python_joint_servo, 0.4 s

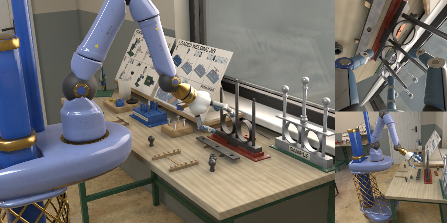R joints 13 24 -6 141 -25 -36 10, 527 -101 138, 76 -3 -65, 65 1 76, 89, tips 0 -52 147, 45 26 146, -45 26 147. Torso joints 526. Base. Camera -398 -1481 710, 44 84 -31, 88 -47 -5
arm.servo_j([0.226, 0.422, -0.111, 2.453, -0.432, -0.627, 0.168])
arm.gripper.move(0.089)
arm.move_thumb(0.000, -0.052, 0.147)
arm.move_index(0.045, 0.026, 0.146)
arm.move_middle(-0.045, 0.026, 0.147)
torso.move(0.526)
base.move(0.000, 0.000, 0.000)

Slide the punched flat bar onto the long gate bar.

arm.servo_j([0.400, 0.327, 0.288, 2.163, -0.363, 0.302, 0.196])
arm.gripper.move(0.088)
